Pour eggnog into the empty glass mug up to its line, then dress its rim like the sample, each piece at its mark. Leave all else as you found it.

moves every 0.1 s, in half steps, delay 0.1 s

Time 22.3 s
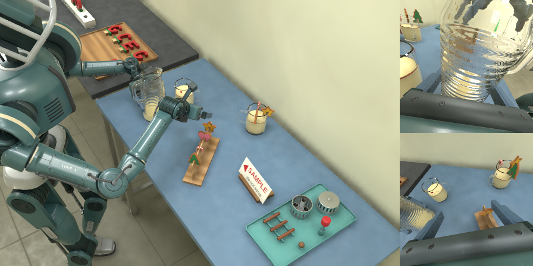C547 R495755517537567565587500451110e432737422 L453780549548529417413500450096e352760587

hold
L500500500500500500513
hold
hold
hold
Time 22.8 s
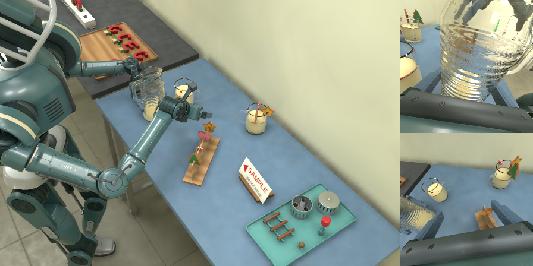C547 R495754517537567565587500451110e432737422 L453779549548529417413500450106e352760587

hold
hold
hold
hold
hold
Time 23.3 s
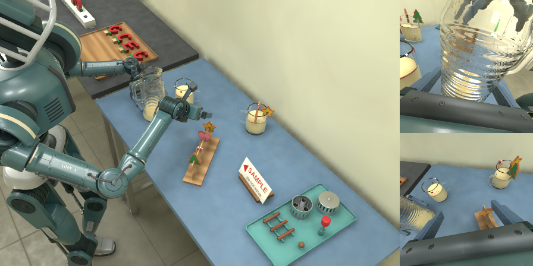C547 R495755517537567565587500451110e432737422 L453780549548529417413500450109e352760587

L502502500
hold
L500500500
hold
hold
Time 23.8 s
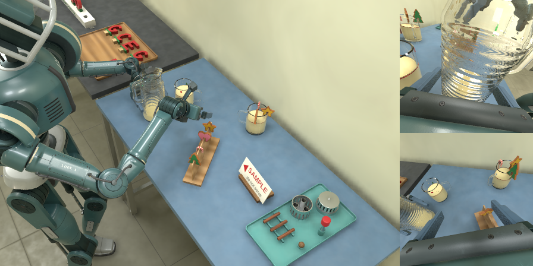C547 R495755517537567565587500451110e432737422 L453780549548529417413500450109e352760587

R498498491500502500500 L496498507
R495494480500504500500 L489496518
R490488458502508499500 L477490535
R486480433505512495500 L465480555
R481474411506516493500 L459472566502500500500
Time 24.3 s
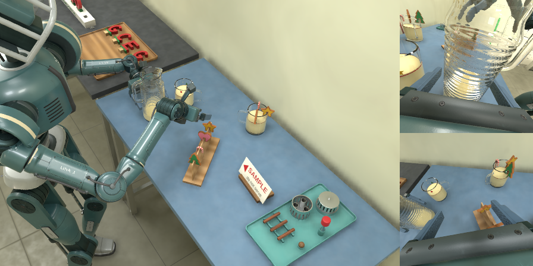C547 R494753513539566564586499448110e431738418 L450779554548529417413500450109e350759588

R478470398505520495500 L458464568
R477470393505520495500 L466442553
R477468393506520493500 L480416532
R477468393506520493500 L490398516
R478468391506520493500 L494392509
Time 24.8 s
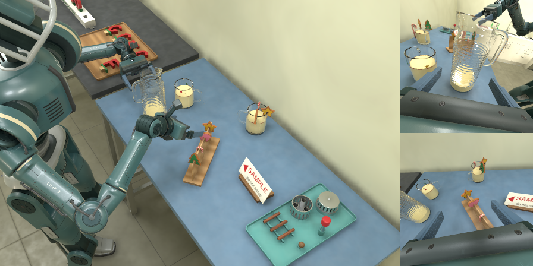C547 R488746489552561560577498436110e420741395 L442768568548530417414500450109e343751593

R478470391505520495500 L494390507498500500500
R476470391505520495500 L494388507
R476470391506522493500 L500390502496500499500
R478468391506522493500 L508392494494502500460
R478468391506520493500 L527410474488504505460e541470541
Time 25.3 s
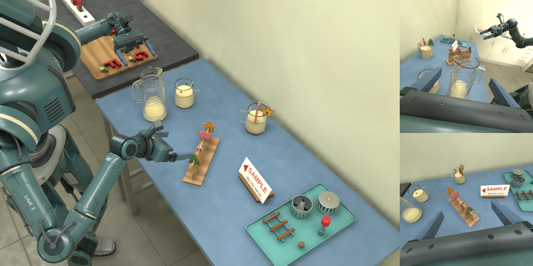C547 R480737457568553551561497421110e402738374 L440736571548529417414500450109e345744601

R478470391505520495500 L554438448480504507460e555470543
R478472391505520495500 L574470428473504510460
R478470391506520493500 L579494423470504511460
R479472396506520493500 L578506419474504514460
R479474404505518495500 L575508414476506513465
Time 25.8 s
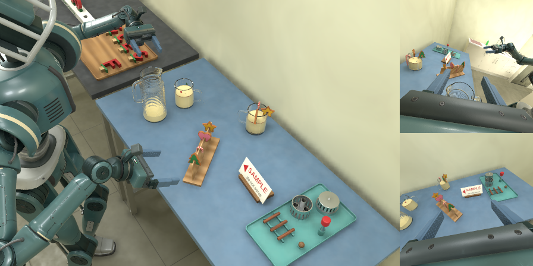C547 R473729428580546539545499411110e377722356 L454722557543517411412484455067e360737611

R483480428503514497500 L567506414481506512500
R488486456 L554502415486506513500
R494492474500504498500 L544498416493506513500
L534496414499506512500e581486498
L526494412503508513500e583514480
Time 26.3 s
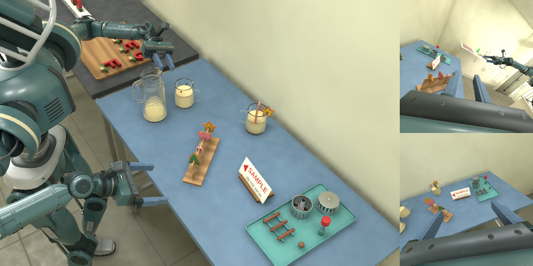C547 R469724411585542532535500406110e360693353 L469722533535509407413466465032e383729615

L519488402507510514500e591526465
L513484392511514513500e601514459
R500500498 L508480387515514514500e609500453
L504480386517514515500
L502480385517516515500
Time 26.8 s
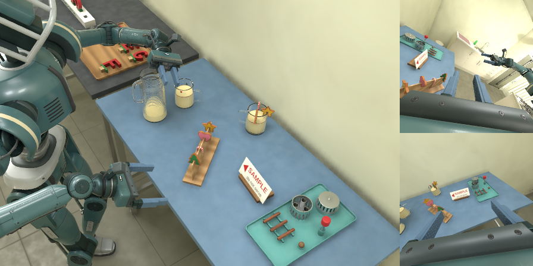C547 R469724411585542531534500406110e360692353 L473719510524518405414459471032e407732606

L504482386517516515500
L507490388521512516500
L508500393527506517500
L512516410530498514500
L515528432532490512500
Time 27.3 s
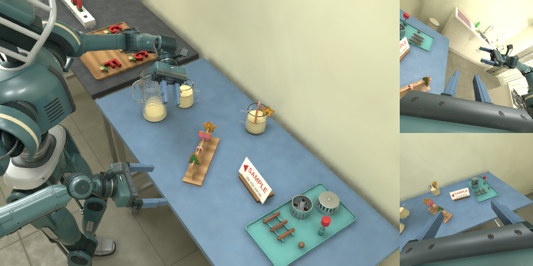C547 R469724411585542531534500406110e360692353 L474715478507540409417451472032e434727586

L518540455532486510500
L520546470533482508500
L521550481533480508500
L519552488532478506500
L517554496532478504500
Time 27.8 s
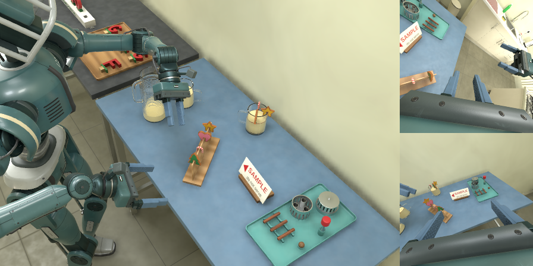C547 R469724411585542531534500406110e360692353 L478726466514566426427457447032e445717571

L518554502530478503500
L519554505530476503500
L517554506530476503500
L517554506530476503500
L516554508532478506500
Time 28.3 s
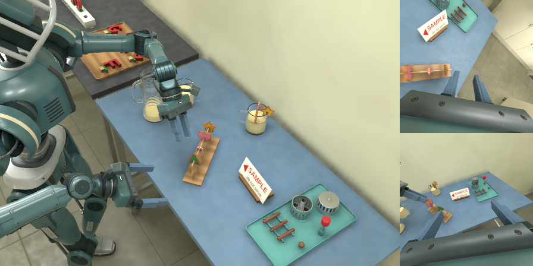C547 R469724411585542531534500406110e360692353 L483740466525584452442474423032e449713562

L516554508532478506500
L516554508530476503500
L513544505526480502500
L509532504520486501500
L505518503512492501500
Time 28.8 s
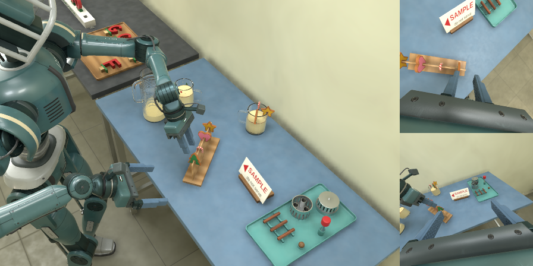C547 R469724411585542531534500406110e360692353 L488754468529594483460495408032e451711550

L501508502504496501500
hold
hold
hold
L507506506500498500500
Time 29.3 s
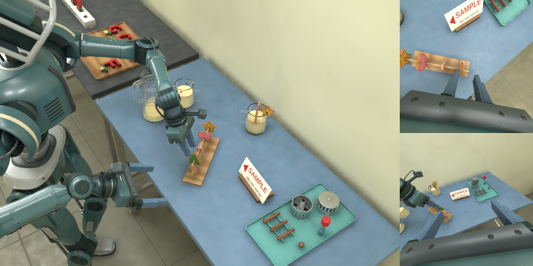C547 R469724411585542531534500406110e360692353 L488757468529595489464500407032e451711547

L514512510500496500500
L516528512500496500500
L512542511500496500500
L508546508
L503540503
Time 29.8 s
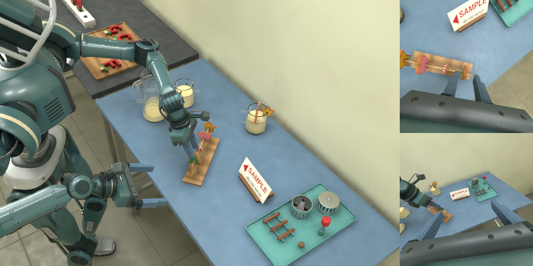C547 R469724411585542531534500406110e360692353 L491761470529595490466500406032e451714548

L500530500
L500522500
hold
hold
L500500498500500500467
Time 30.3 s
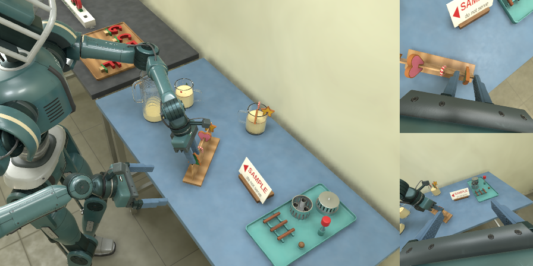C547 R469724411585542531534500406110e360692353 L491769471529595490467500406032e450717548

hold
hold
hold
hold
hold
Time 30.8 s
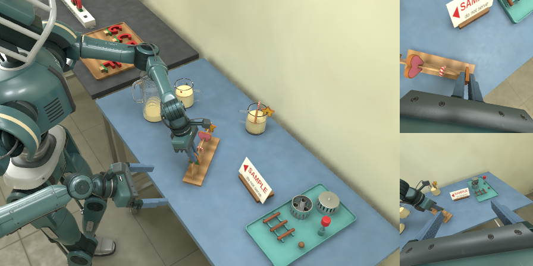C547 R469724411585542531534500406110e360692353 L492770471529595490467500406007e450717547

hold
hold
L500488500
L500474500
L500456502
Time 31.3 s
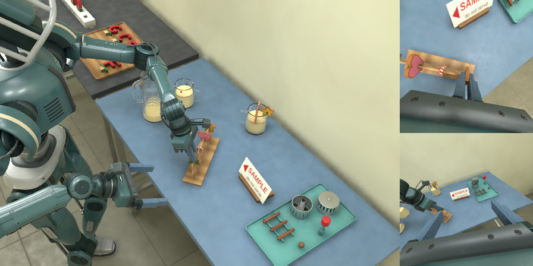C547 R469724411585542531534500406110e360692353 L492769471529595490467500406006e450717547

L498446508500502500500
L496448534500514500500
L495458563500526500500
R500500502 L494472581500534500500
L493480587500536500500
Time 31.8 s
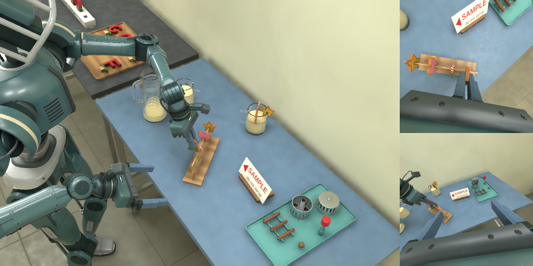C547 R469724411585542531535500406110e360692353 L491758475529595488460500408006e450711556

L492488589500536500500
L492492591502538500500
L492492591502538500500
L492492591500536500500
L490494590500536500500
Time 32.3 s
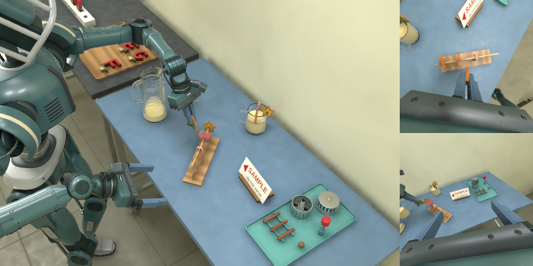C547 R469724411585542531535500406110e360692353 L490753499523595479432500427006e442710580

L490496590502538500500
L492498591502538500500
L492498591500538500500
L492500591500538500500
L490500590502538499500
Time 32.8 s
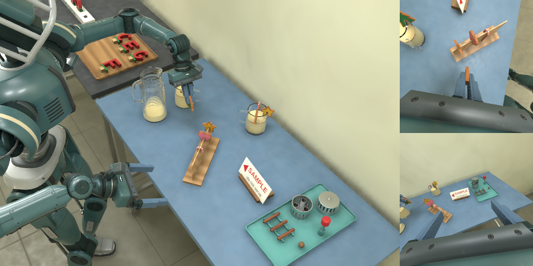C547 R469724411585542531535500406110e360692353 L487752526513595472410500457006e430710597

L492502591502538499500
L492502591502536500500
L489504592502536500500
L489506592502538500500
L489508592502538500500
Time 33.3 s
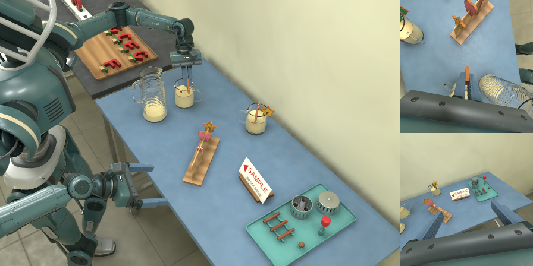C547 R469724411585542531535500406110e360692353 L486752547504595469401500486006e420709606

L492508591500538500500
L490510588500536500500
L490512580502534500500
L493510560502526499500
L497506538502516499500
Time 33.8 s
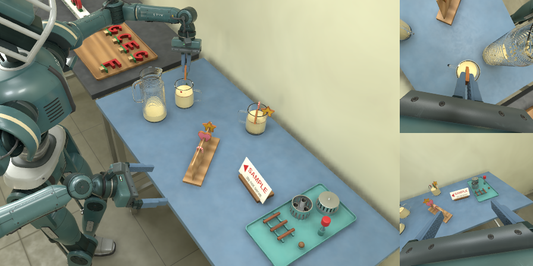C547 R469724411585542531535500406110e360692353 L484754571494595469402500520006e415708610

L499504518
L501502504500502500500
hold
hold
hold
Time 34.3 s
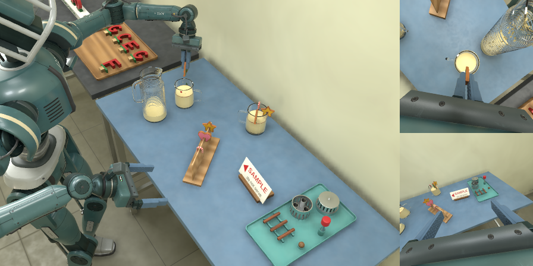C547 R469724411585542531534500406110e360692353 L483755579491595471405500530006e414708610

L500512502
L501526502
L501536504
L501538502e500502500
L502534500
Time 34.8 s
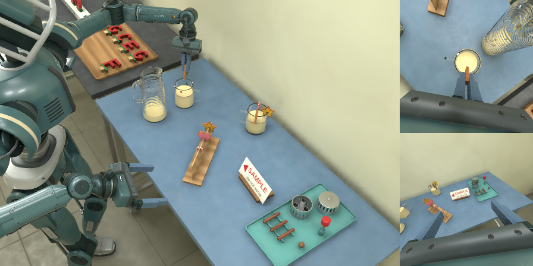C547 R469724411585542531534500406110e360692353 L483760579491595470405500530006e414709610

L502528500
L500526500
L498522500
L498512500
hold
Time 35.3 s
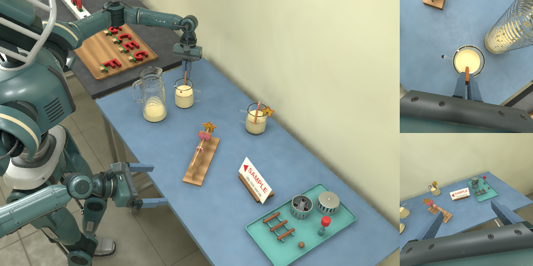C547 R469724411585542531534500406110e360692353 L483768579491595470405500530006e414711610

hold
L500500498
hold
hold
L500500498500500500515
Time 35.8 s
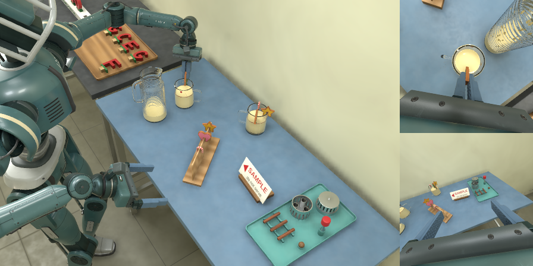C547 R469724411585542531534500406110e360692353 L483768579491595471405500530006e414711610

hold
L500500500
hold
L500494502
L500482500
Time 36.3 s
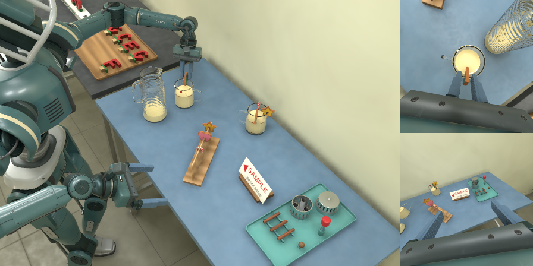C547 R469724411585542531534500406110e360692353 L483768579491595471405500530021e414711610

L500460498500502500511
L501438494500504500500
L507438481500512500500
L512458462502526499500
L515478450504534499500
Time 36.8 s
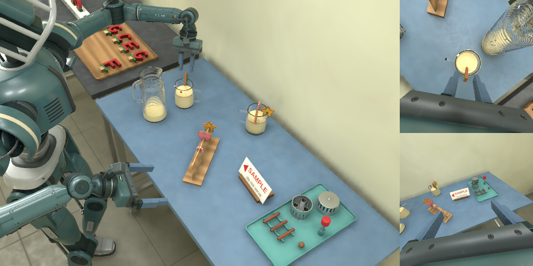C547 R469724411585542531534500406110e360692353 L484757577490595471406501534032e416708609

L516488446504538499500
L516490446504538499500
L518492447503538497500
L518494445503538497500
L518496445503538497500
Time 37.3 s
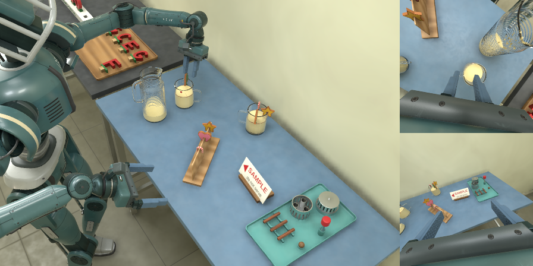C547 R469724411585542531534500406110e360692353 L487753565484596478420500560032e426708601

L518498447503538497500
L518498447503536497500
L518498447503536497500
L518500447503538497500
L518502447503538497500
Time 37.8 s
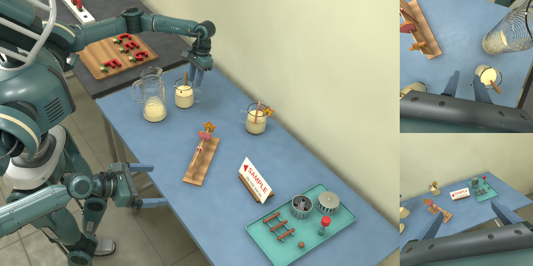C547 R469724411585542531534500406110e360692353 L492752549480597488449501586032e436707590

L518502447501538496500
L518502447501538496500
L519504447501536496500
L519506447501536496500
L519506447501538496500
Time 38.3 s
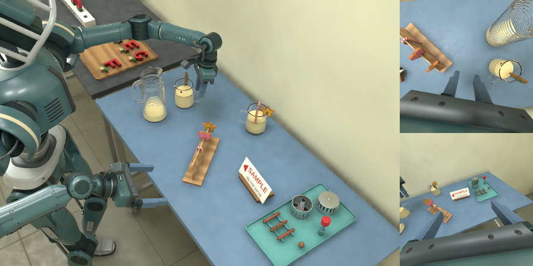C547 R469724411585542531534500406110e360692353 L497753535481598496482500598032e444707577

L520506445501538494500
L520508445501538494500
L520510445499538496500
L520512445499536496500
L516514452499532496500
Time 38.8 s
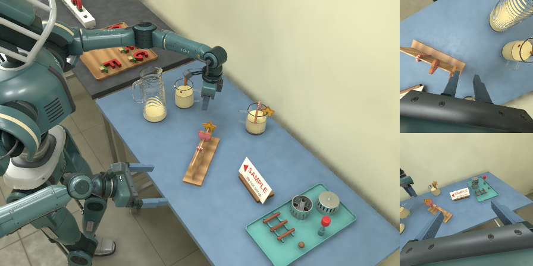C547 R469724411585542531534500406110e360692353 L502755520484599503517500599032e449706563

L513512464501526496500
L508506477500516498500
hold
L500500498
hold
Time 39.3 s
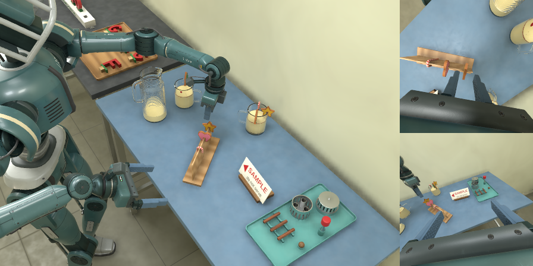C547 R469724411585542531534500406110e360692353 L504757512487599505536500593032e451706554

hold
hold
L500510500
L500520498
L502534499
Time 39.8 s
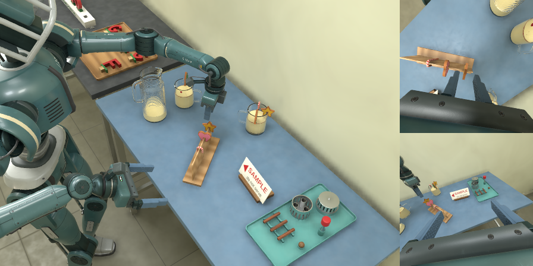C547 R469724411585542531534500406110e360692353 L504757512487599505536500593032e451706554

L503542497500498500500
L500542498
L500536500
L500526500
L500518500
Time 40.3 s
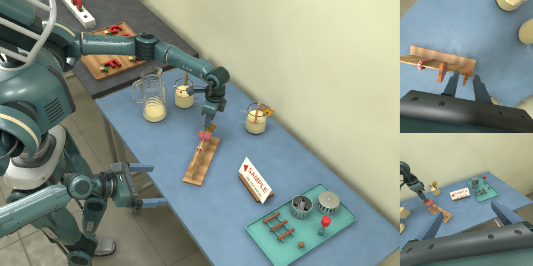C547 R469724411585542531534500406110e360692353 L505767511487599505535500594032e451710553

L500510500
L500504500
hold
L500500500500500500467
hold
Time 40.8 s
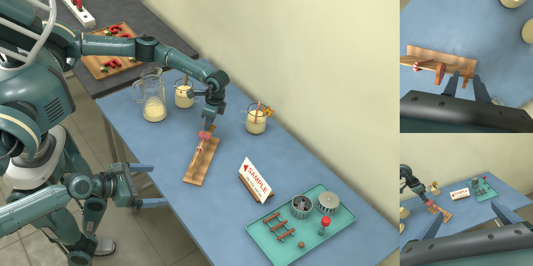C547 R469724411585542531534500406110e360692353 L505770511487599505535500594032e451712552

hold
hold
hold
hold
hold
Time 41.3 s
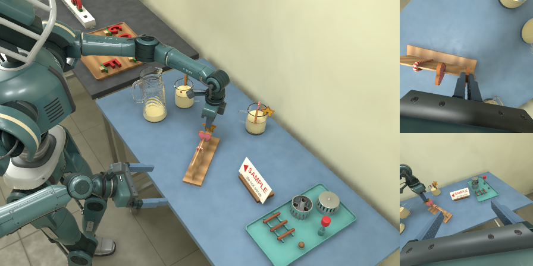C547 R469724411585542531534500406110e360692353 L505770511487599505535500594006e451712552

hold
hold
hold
L500488500
L500474500
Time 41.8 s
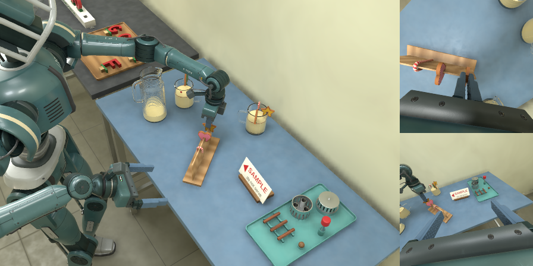C547 R469724411585542531534500406110e360692353 L505770511487599505535500594006e451712552

L500456500
L497446505
L484444531
L468452562500498500500
L458464584
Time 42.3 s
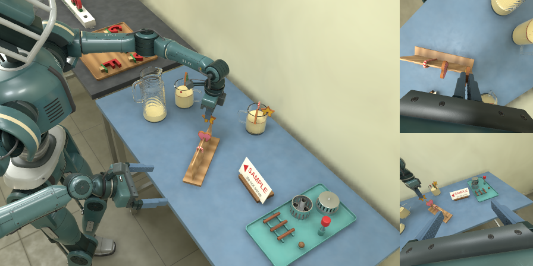C547 R469724411585542531534500406110e360692353 L504760512487599505535500594006e451707557

L451476595500498502500
L451486597500498502500
L450492599500496502500
L450496599
L450498599500498500500
